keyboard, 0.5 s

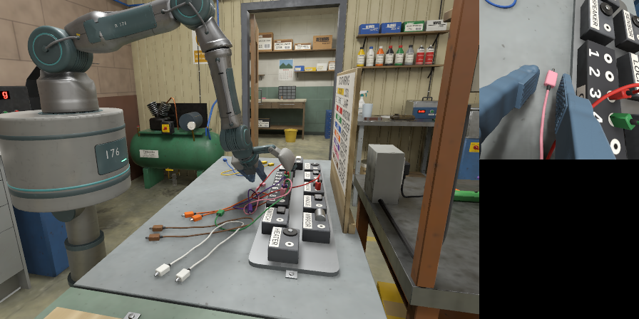R 77 330 1002, 37 69 62, 92 -18 -34, 27. Base. Camera 1237, 0 25 97, 100 2 0

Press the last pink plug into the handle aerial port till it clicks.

> d7 f19 w11 e1
